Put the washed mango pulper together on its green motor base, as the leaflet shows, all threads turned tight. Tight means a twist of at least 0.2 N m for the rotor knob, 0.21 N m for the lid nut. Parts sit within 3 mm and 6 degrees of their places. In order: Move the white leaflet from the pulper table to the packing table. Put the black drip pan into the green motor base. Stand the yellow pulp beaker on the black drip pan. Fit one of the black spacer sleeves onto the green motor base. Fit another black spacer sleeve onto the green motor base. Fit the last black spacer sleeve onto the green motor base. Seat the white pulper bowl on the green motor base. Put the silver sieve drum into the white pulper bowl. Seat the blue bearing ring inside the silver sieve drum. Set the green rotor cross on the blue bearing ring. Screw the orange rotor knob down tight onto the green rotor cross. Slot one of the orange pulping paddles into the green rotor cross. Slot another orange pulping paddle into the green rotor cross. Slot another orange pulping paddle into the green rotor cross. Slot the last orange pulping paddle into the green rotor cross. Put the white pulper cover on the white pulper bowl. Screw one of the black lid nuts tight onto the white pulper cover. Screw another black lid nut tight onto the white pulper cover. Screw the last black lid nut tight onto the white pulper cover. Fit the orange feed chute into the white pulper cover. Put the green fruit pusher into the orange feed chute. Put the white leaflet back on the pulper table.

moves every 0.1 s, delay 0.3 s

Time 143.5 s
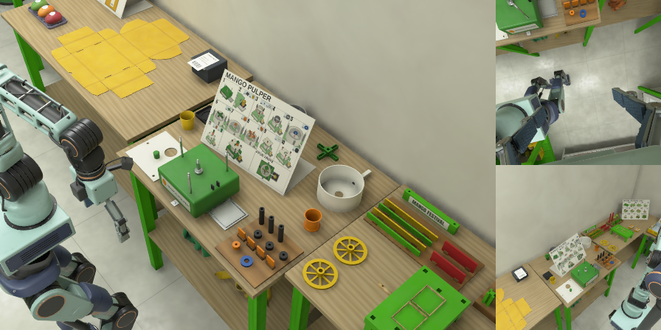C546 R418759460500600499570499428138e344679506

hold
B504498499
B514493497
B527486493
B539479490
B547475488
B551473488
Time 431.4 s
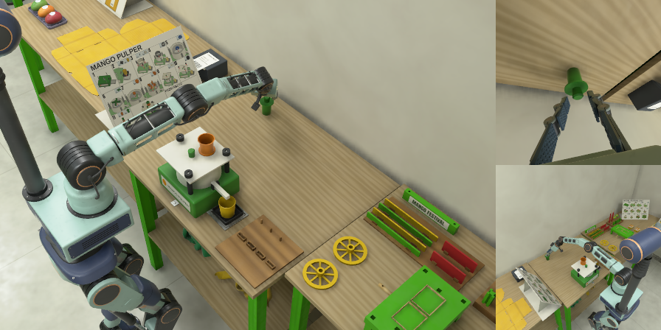C546 R521838680509576564401500515044e459760573

R500500500500500500460
R500500500500500500460
R500500500500500500460
R500500500500500500467
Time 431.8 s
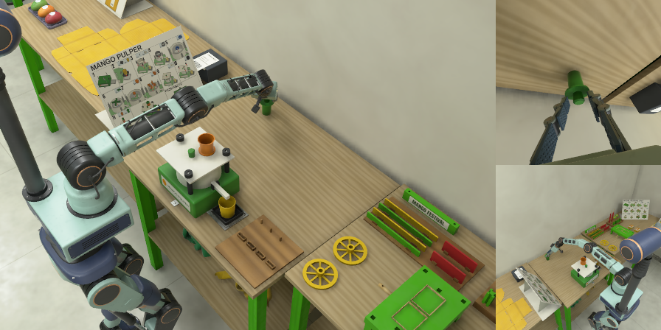C546 R521840680510576564401500515044e459761573

hold
hold
hold
hold
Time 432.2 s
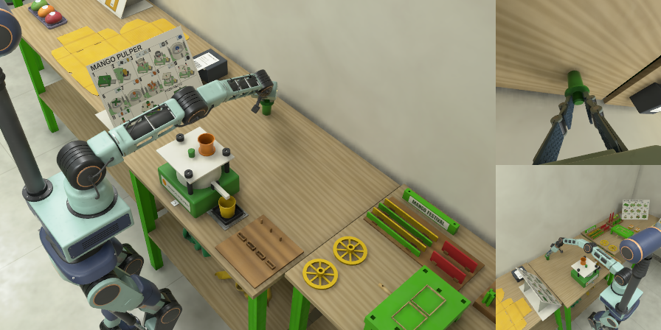C546 R521840680510576564401500515024e459761573

R499488500
R498476497499499500500
R494463486498496500500
R487458475498493500500e506449474
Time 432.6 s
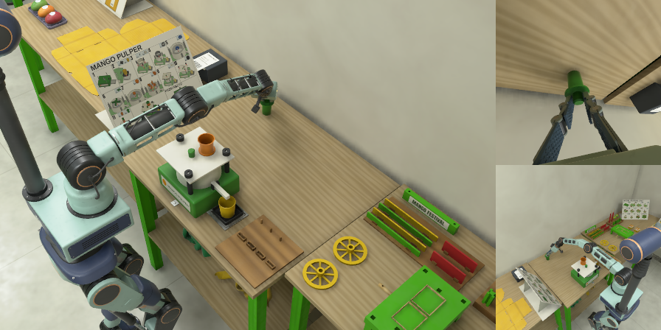C546 R521840680510576564401500515024e458761573

R481457464497489500500e506446464
R477463456496486500500
R474468453496484501500
R472470450496483501500
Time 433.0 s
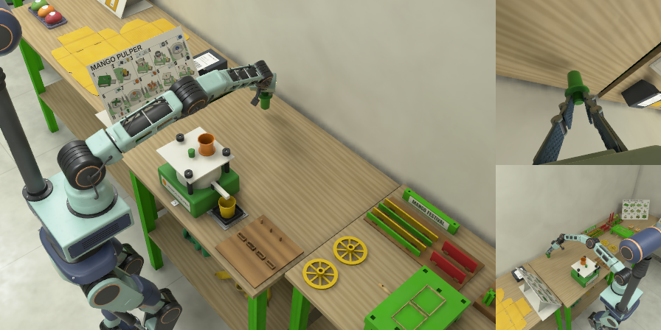C546 R518826675507577563401501510024e460745567

R473471450497483501500
R473471450497483501500
R473471450498483502500e494475462
R473471450498483502500e493478462
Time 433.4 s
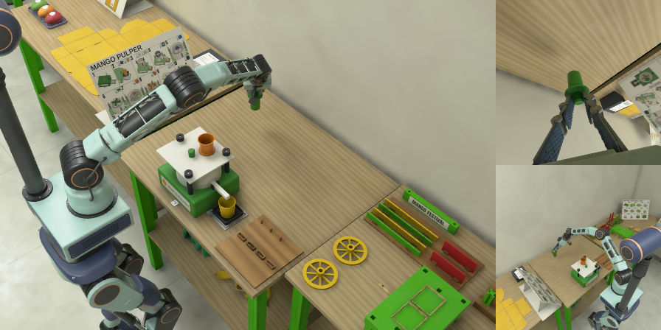C546 R508812655495581559401502489024e460725549

R473471450499483502500
R473471451500483502500
R473471450501483502500
R473471450501483503500
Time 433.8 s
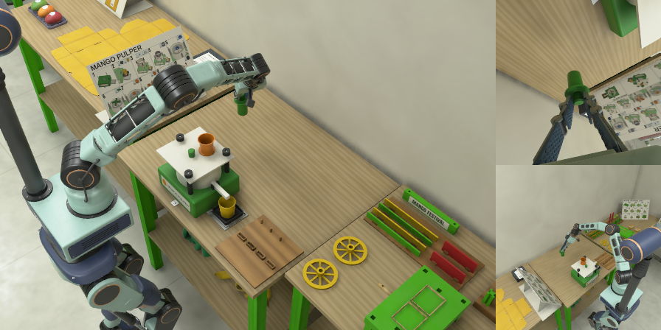C546 R497799633482582554406502466024e457712532

R473470450501483503500e485486470
R473471451502483503500
R474476451503484503500
R475483454503485504500
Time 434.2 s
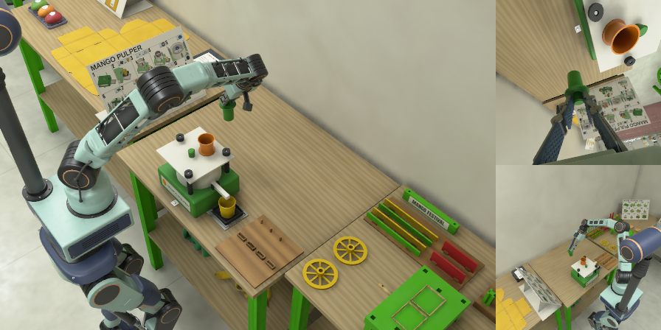C546 R485787612468581549417501445024e449703518

R480498464502488504500
R487511476502491503500
R494517488
R498515495
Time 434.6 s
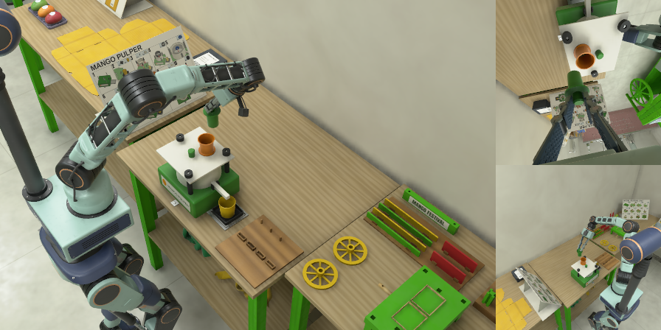C546 R474777591456579543431501428024e441697506

R499509499
hold
hold
hold
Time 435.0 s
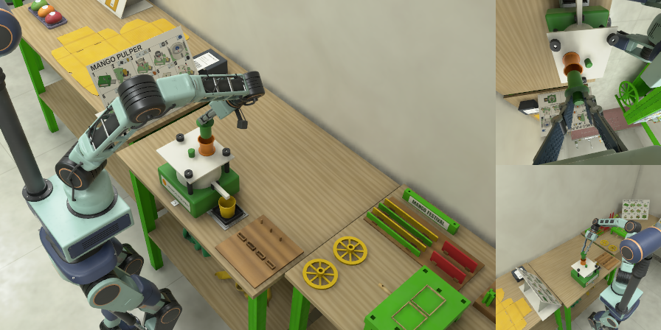C546 R471783584450577541437501422024e442698503

R500504500
R500508499e504504496
R500510499
R500510500
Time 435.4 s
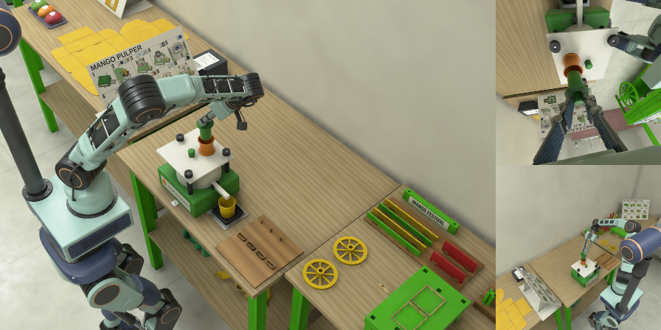C546 R470783584451577541437501422024e442698503

R500516500
R500523500
R500526500
R500524500500500499500
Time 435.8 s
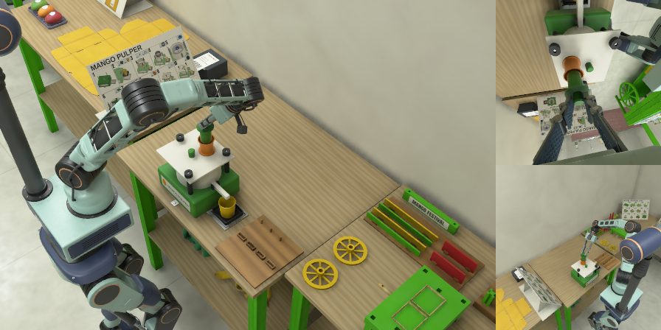C546 R470787584450577541437501422024e444700502

R500517500
R500510500
R500505499
hold
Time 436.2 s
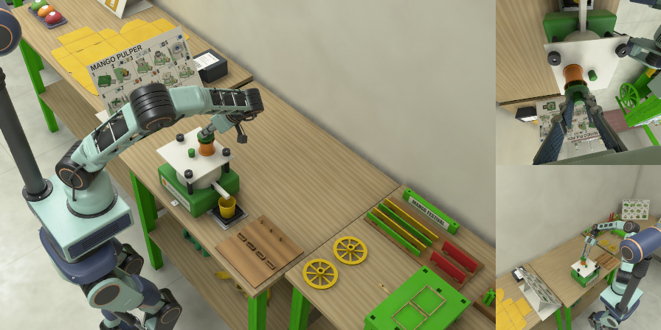C546 R470798584450577541437501422024e448703502

hold
R500501500500500500514
hold
hold
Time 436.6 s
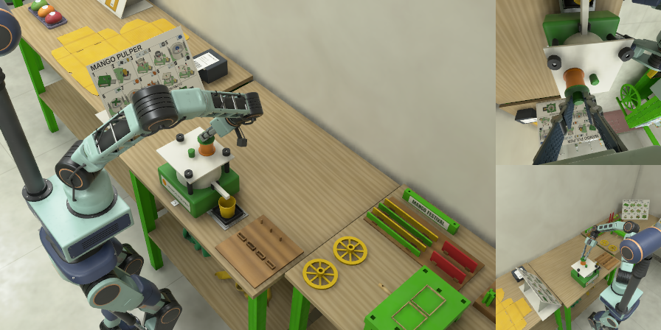C546 R470800584451577541437501422024e449704502

hold
hold
hold
R501494500
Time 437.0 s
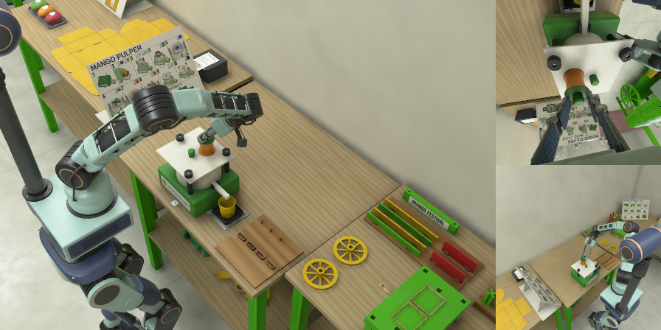C546 R470800584451577541437501422038e449704502

R501483500e494495499
R497473505500498499500e489490501
R491466513501496497500e485486505
R482468528503493494521
R473475542505488491500
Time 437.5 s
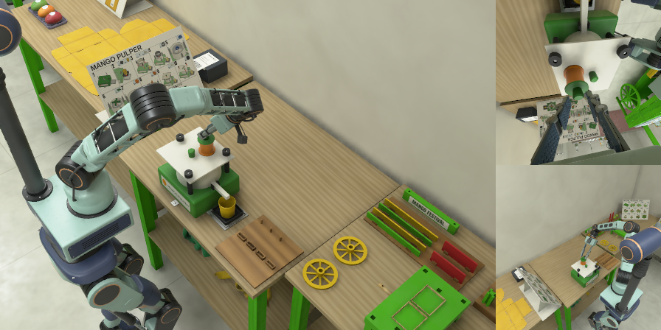C546 R471796584451577541437501422038e448703502

R466485552506485489500
R465491555507484489500e496495524
R464494556507484489500e500498525
R465495556507484488500e500499529
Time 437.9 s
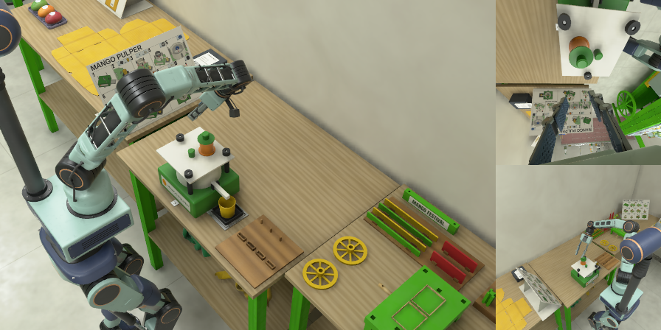C546 R461783598454580538450512414055e441697507

R464495556506484488500e500501532
R464495557506484488500
R465496556506484489500
R465496556506483489500
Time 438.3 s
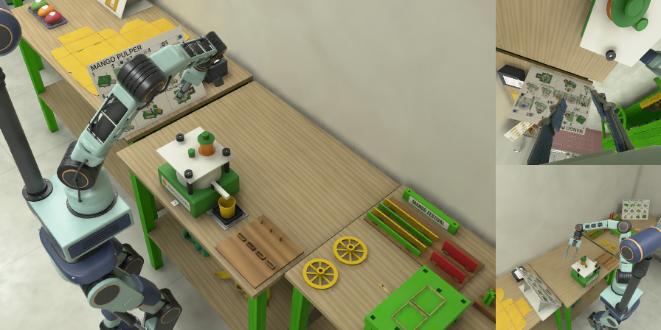C546 R445781622459584535475527407059e440695519

R465496556505483489500
R465495556505483489500e494514549
R465496556505483489500e492517550
R465496557505483489500e487520553
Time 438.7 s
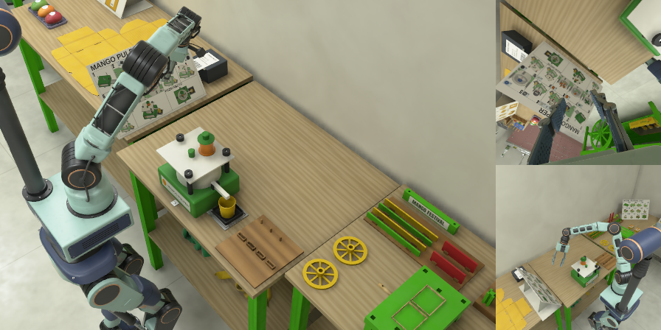C546 R430778646465588532505535407059e440697537

R465497557504483489500
R465499557504482490500
R468505553504483491500
R473514545503486491500
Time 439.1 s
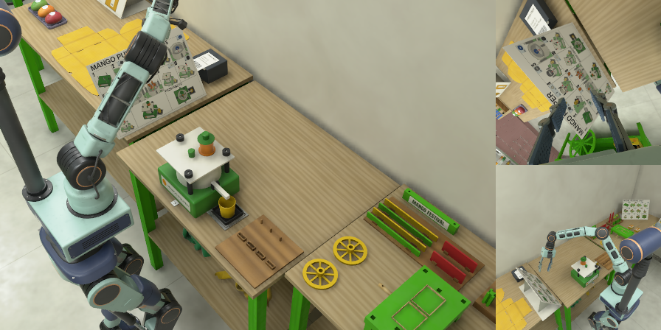C546 R414776670471591528535538414059e435705560

R481519531502490494500
R490522517502495497500
R499518507
R501508501
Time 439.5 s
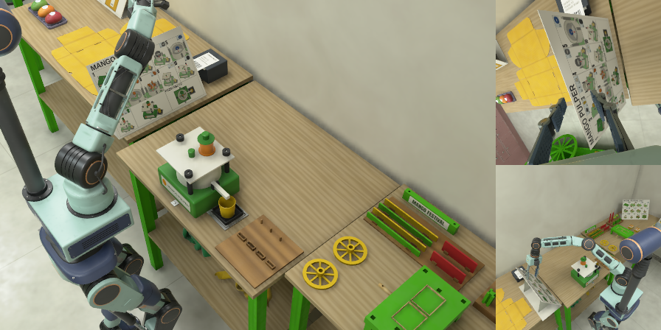C546 R400779691476594525558535427059e422719584

hold
hold
hold
R499509503
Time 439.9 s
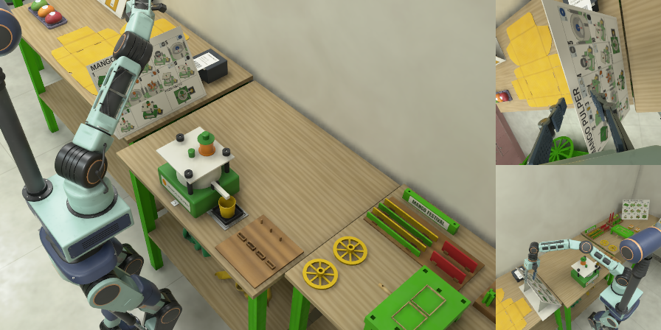C546 R398785694477594526561535428059e420723588

R497518505
R496524505
R498523502500500499500e504508503
R505512494499500498500
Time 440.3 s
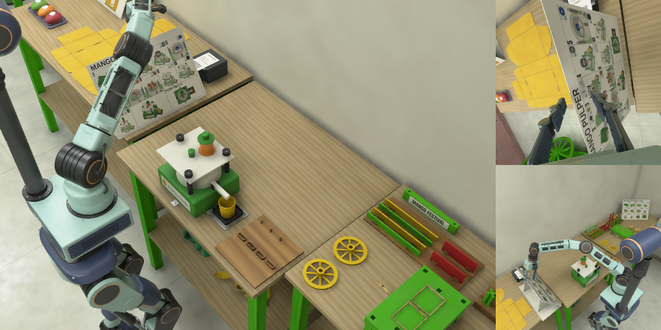C546 R398787694477594526561535428059e420724588

R512500485496500497500
R516490480495500496500
R517487480494500495500
R517487480493500494500
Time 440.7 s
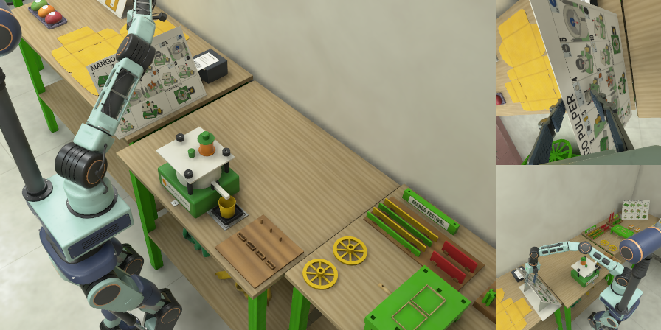C546 R399795694479595525561532428059e421726589

R517488479493500494500
R517489479493500494500
R518490479493500494500
R518492479493500494500
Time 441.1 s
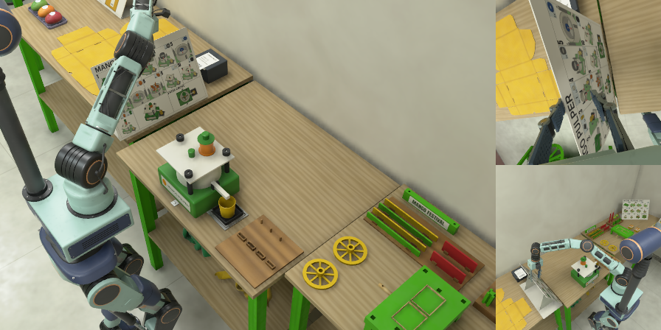C546 R406789685487598516563521426059e421721586

R518493479493500495500
R517494480493500495500
R514496484494500496500
R507498491
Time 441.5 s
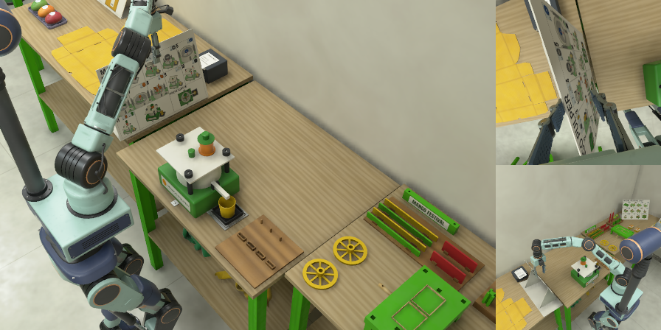C546 R414785676495600507565508424059e420717584

R502499497499500499500
R500500499
R500500500500500500460
R500500500500500500460
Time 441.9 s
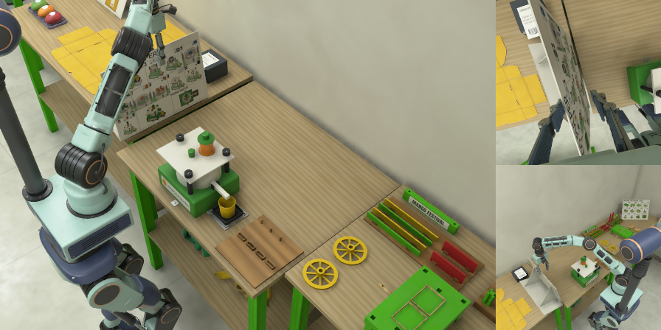C546 R419784670499600500565501424059e420716582

R500500500500500500460
R500501500500500500460
R500501500500500500460
R500500500
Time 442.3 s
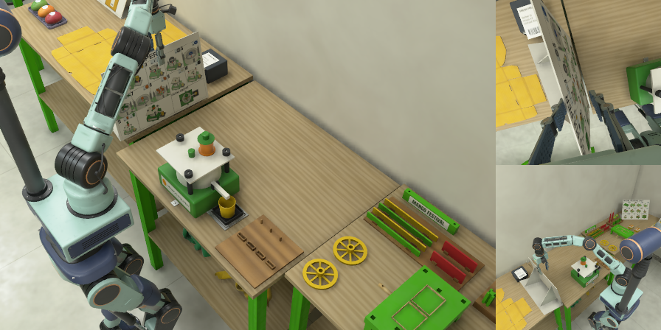C546 R419784670500600500565500424046e420715582

hold
hold
R499499501500500500500
Re503502500
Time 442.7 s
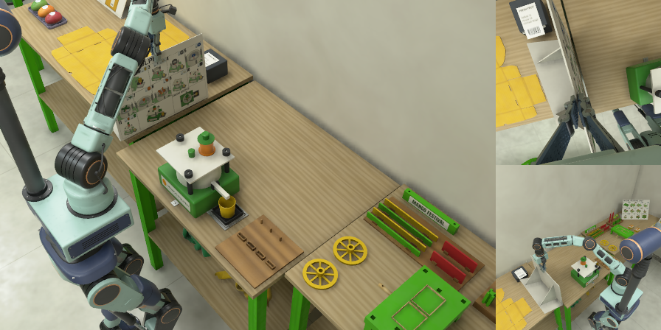C546 R419784670500600500565500424003e420715582

R500499500
hold
hold
hold
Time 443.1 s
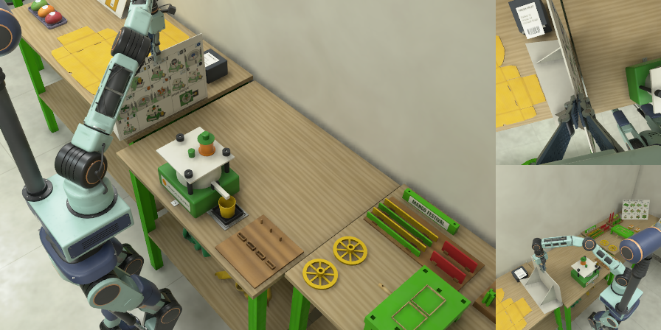C546 R418784670501600500565499424002e420716583

hold
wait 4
R500487500
R500474499
R503460495501503500500
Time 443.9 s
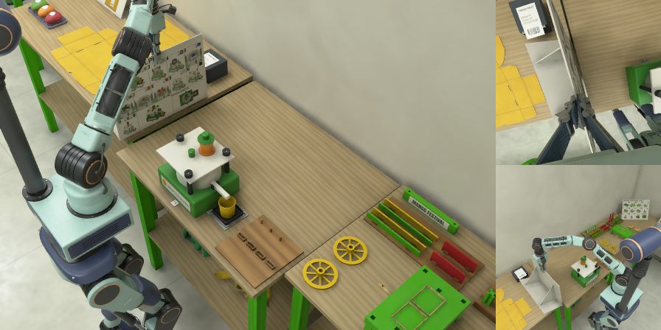C546 R419784670500600500565500424002e421716583

R507453490501506500500
R514451483500509501500
R519458476500513502500
R526467468500518502500
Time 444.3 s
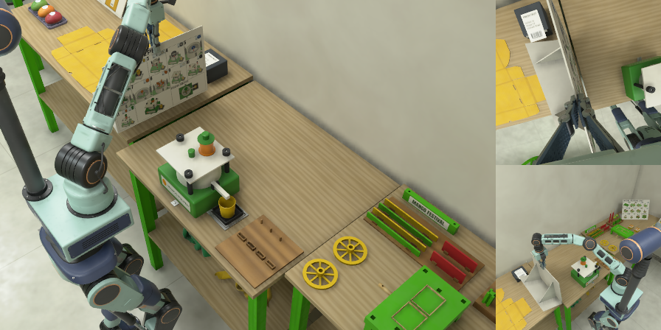C546 R420771669500600500562500422002e419714582

R531475463499521502500
R534484463497522501500e515485471
R536492465496522501500
R539499467495522500500
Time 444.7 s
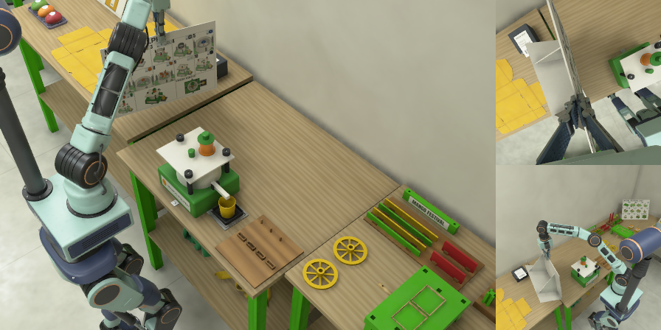C546 R429755657497600500543502410002e420707574

R541504470494522498500
R542510474493522496500
R543514477493521496500
R545517477494521496500
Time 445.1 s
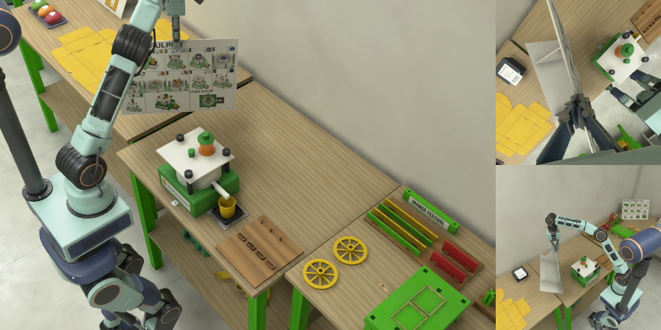C546 R445753642495600495511496401002e426701563

R545519477495520496500
R543519477497519496500
R543519476499518497500e518506488
R543519474501517499500
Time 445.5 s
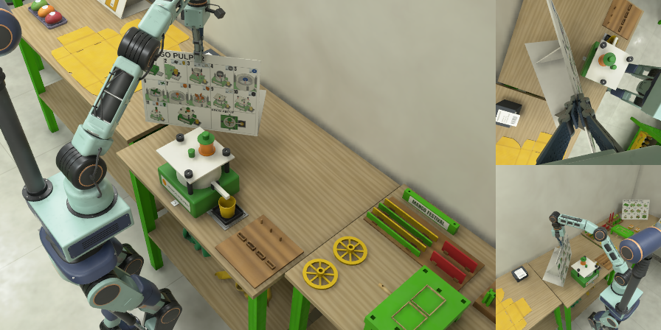C546 R465759632498599487478487403002e431703562

R543519474503517500500
R541520475503516500500
R539523476503515500500
R531526481502512500500
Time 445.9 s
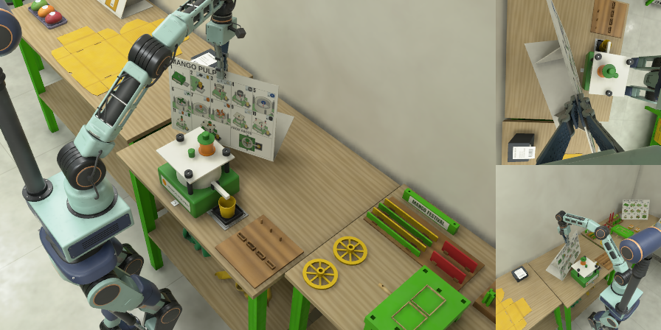C546 R483768622496599487452487413002e439706558

R522526486501508499500
R511521493501504499500
R503516498
R500508500
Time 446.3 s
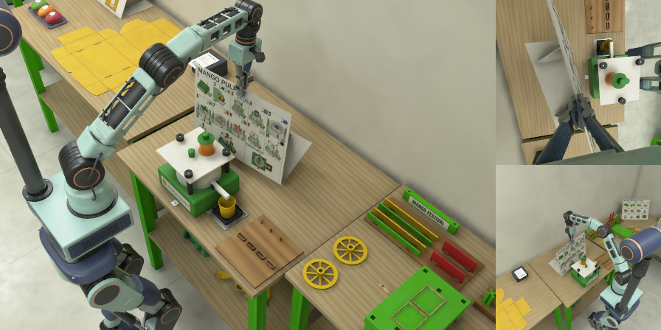C546 R499779613493599492435489425002e446709552

hold
hold
hold
R500504499
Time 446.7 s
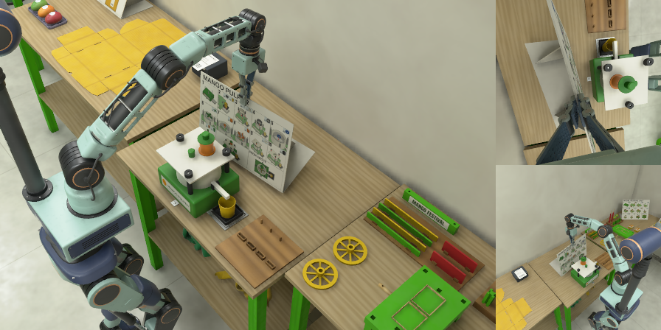C546 R501785611493599493434490426002e448710550

R500509497
R500511497
R500508498
R500504499
hold
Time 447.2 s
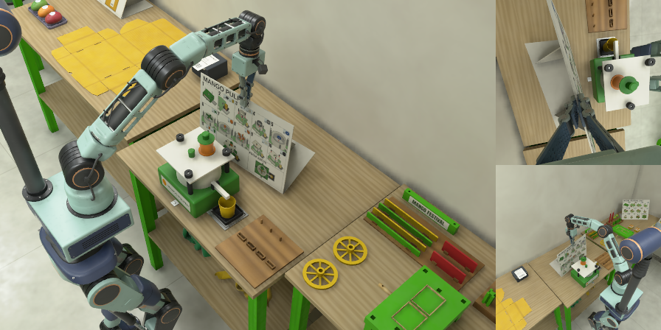C546 R501787611493600493434490426002e448710550

hold
R500501500500500500540
R500501500500500500540
R500501500499500500540
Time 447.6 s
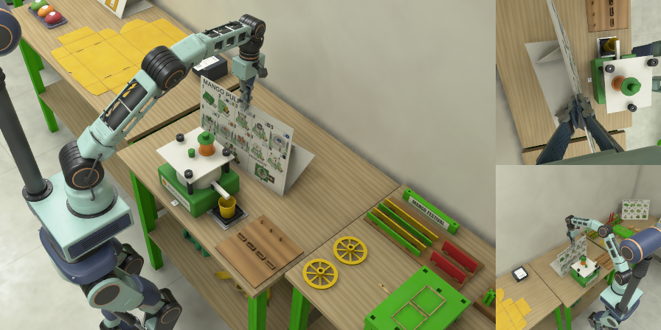C546 R501790611494600493434490426002e448710550

R500501500499500500538
hold
hold
R501500501501500500500
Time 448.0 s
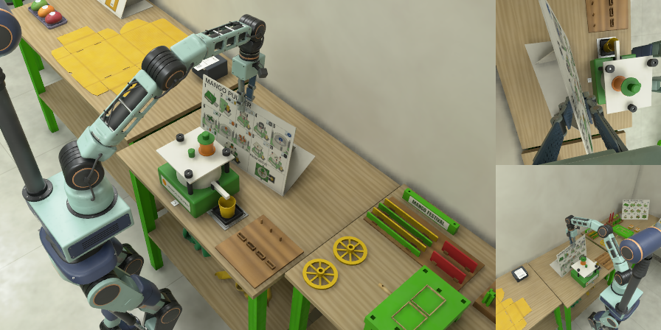C546 R501790611494599492434490426032e448710550

R505500507503500498500
R511501515505500496500e504505501
R514504520506500495500e506508503
R517507521506500495500e505508504
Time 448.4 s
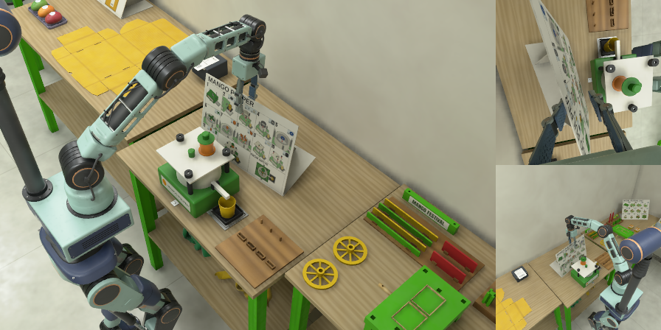C546 R501790611494600493434491426050e448711550

R517509520506500494500
R517510519507500494500
R517512518507500494500
R517513518506500494500
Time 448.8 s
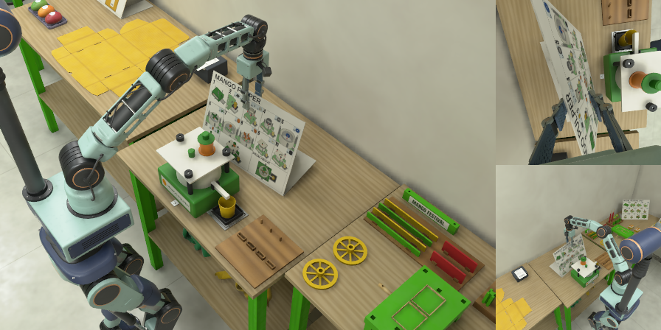C546 R508792619501600501433502425050e450714552

R517511519505500495500
R516506517504500496500
R510493510503500497500
R502480504
